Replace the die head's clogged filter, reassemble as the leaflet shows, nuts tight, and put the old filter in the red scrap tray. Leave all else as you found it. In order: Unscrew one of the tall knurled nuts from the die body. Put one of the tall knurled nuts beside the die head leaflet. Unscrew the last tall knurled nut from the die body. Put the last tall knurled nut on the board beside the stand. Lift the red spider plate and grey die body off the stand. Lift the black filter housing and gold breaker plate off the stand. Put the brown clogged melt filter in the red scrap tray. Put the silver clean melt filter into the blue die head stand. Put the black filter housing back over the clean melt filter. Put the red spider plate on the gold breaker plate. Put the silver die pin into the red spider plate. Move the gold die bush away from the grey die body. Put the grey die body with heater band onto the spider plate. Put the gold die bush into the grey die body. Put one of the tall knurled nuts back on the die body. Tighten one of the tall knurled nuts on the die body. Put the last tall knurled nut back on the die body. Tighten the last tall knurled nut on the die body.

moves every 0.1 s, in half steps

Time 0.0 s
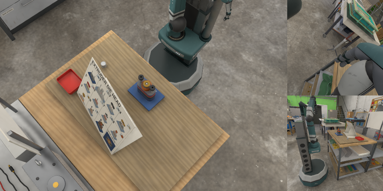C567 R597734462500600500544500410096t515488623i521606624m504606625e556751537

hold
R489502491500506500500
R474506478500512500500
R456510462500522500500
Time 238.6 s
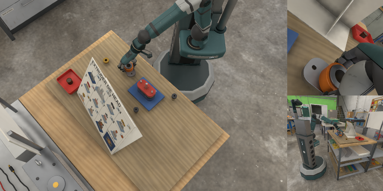C567 R482822430502600495409500459050t515514625i521579625m504579625e580743488

hold
R501482498
R503464497
R504444493499498502500
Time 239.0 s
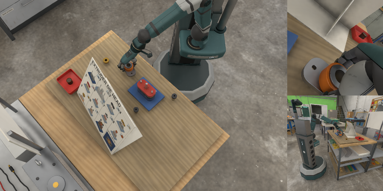C567 R482819430503600495409500459050t515514625i521579625m504579625e580742489

R506430490
R510420479500494500500
R515420471500492500500
R520426459500490500500
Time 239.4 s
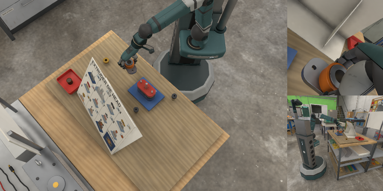C567 R484805426502600495410500456050t515514625i521578625m504579625e583742490

R525430450500488500500
R531440442500488500500
R536448436498486499500
R543458432497484500500
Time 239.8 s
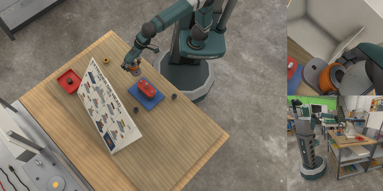C567 R490792415503600495415500448050t515514625i521578625m504579625e583742488

R547464430497484500500
R550474430498484499500
R552480431500484500500
R549490437500484500500
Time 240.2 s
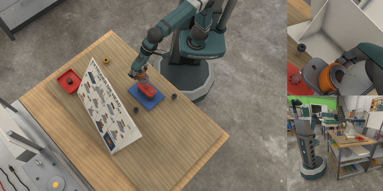C567 R500788400504600495422500438050t515514625i521578625m504579625e582743485

R544496448497486500500
R534502463497492500500
R524502476498494499500
R513500488
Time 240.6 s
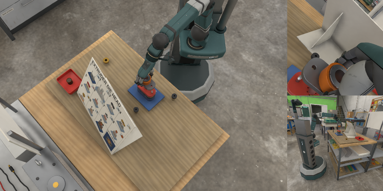C567 R507788392504600495426499432050t515514625i521578625m504579625e583743483

hold
hold
hold
hold
hold
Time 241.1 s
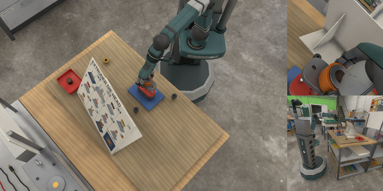C567 R507789391504600494427499432050t515514625i521578625m504579625e583743483

R500504503
R500516503
R500522500
R502522501
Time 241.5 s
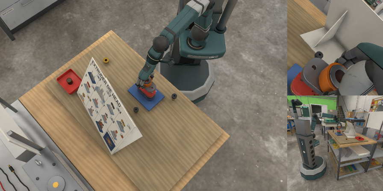C567 R507793391504600494427499432050t515514625i521578625m504579625e583743483

R502520501
R500516503
R500506503
Rt502537489
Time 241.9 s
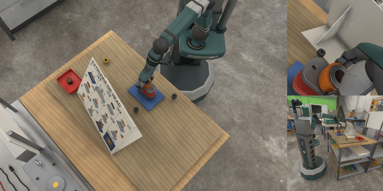C567 R507797391504600495427499432050t515514625i521578625m504579625e583743483

hold
R500494500
hold
R500496500
R500498500
